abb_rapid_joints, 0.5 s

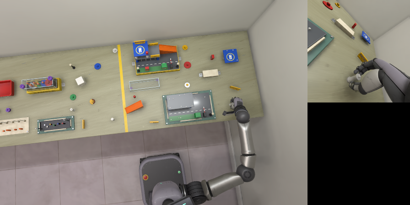R joints 140 74 40 77 87 57 -155, 530 -496 35, 0 0 -100, 91 -41 0, 20, tips 13 22 104, 20 55 105, 5 56 105, -8 34 55. Torso joints 550. Base. Camera 405 18 1319, 16 -2 -99, -15 -99 0
MoveAbsJ [140.1,74.4,39.6,76.8,87.1,57.2,-154.8], vmax, fine, tool0;
g_MoveTo 20.4;
Set_thumb [12.5,22.4,104.1];
Set_index [19.7,55.3,105.4];
Set_middle [4.9,55.5,105.3];
Set_ring [-8.2,33.9,55.4];
Set_torso [550.0];
Set_base [0.0,0.0,0.0];

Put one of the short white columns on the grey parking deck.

MoveAbsJ [139.9,74.6,39.5,77.0,86.9,56.9,-154.6], vmax, fine, tool0;
g_MoveTo 5.9;
Set_thumb [12.6,28.2,104.2];
Set_index [19.8,44.8,105.5];
Set_middle [4.9,46.0,105.4];
Set_ring [-8.2,33.9,55.5];
Set_base [0.0,-0.1,0.0];
